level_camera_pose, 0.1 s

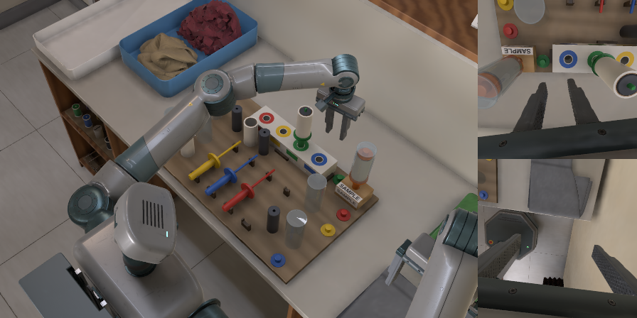R 341 984 403, 0 100 0, 68 0 -74, 128. L 285 1239 1041, 6 100 5, -79 2 61, 37. Base. Camera 1461, 0 80 60, 100 0 0
R585746351500600500568500426128 L571810510506600505421502561037 B500500500

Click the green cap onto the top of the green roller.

L573811509507600503411505545037
